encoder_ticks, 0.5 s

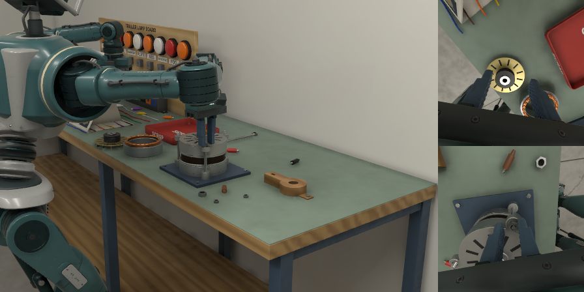R joints 102 64 -100 121 95 -88 -40, 386 -261 970, 0 0 -100, -99 -10 0, 22. L joints 101 67 -88 121 99 -97 -80, 380 275 1018, 2 0 -100, 71 -71 1, 56. Torso joints 380. Base. Camera -466 -1493 1412, 56 77 -29, 81 -59 0
3213,2775,912,3421,3128,1043,1596,22,3193,2807,1046,3421,3173,942,1132,56,380,0,0,2048

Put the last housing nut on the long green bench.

3214,2778,912,3426,3129,1042,1598,0,3192,2806,1045,3420,3173,942,1132,56,380,0,0,2048
